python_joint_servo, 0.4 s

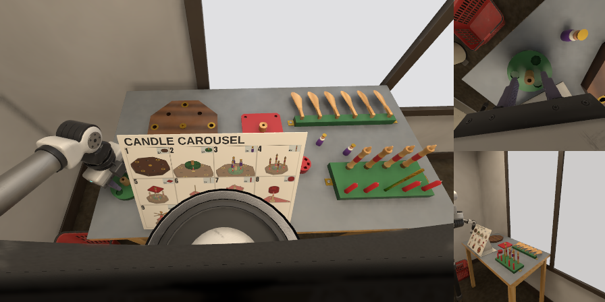R joints -106 100 111 122 93 68 -81, 502 304 51, -1 1 -100, 91 -41 -1, 46. Torso joints 667. Base. Head -2 60. Camera 237 -2 661, 50 -2 -87, -3 -100 0
arm.servo_j([-1.846, 1.739, 1.935, 2.126, 1.627, 1.185, -1.415])
arm.gripper.move(0.046)
torso.move(0.667)
base.move(0.000, 0.000, 0.000)
head.move(-0.033, 1.047)

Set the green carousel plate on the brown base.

arm.servo_j([-1.836, 1.717, 1.968, 2.115, 1.662, 1.168, -1.424])
